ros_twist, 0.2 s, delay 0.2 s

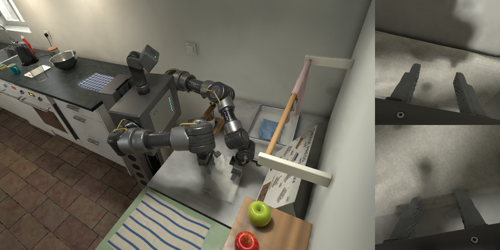R 389 -64 43, 21 -1 -98, -2 -100 0, 51. L 516 -66 43, -27 0 -96, -2 -100 0, 51. Base. Camera 701 -749 1026, -38 65 -66, 91 39 -14

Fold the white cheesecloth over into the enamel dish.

right_twist: {linear: {x: 0.004, y: 0.000, z: -0.044}, angular: {x: 0.00, y: 0.00, z: 0.00}}
right_gripper: {position: 0.051}
left_twist: {linear: {x: 0.006, y: -0.001, z: -0.050}, angular: {x: 0.00, y: 0.00, z: 0.00}}
left_gripper: {position: 0.051}
cmd_vel: {linear: {x: 0.000, y: 0.000}, angular: {z: 0.00}}
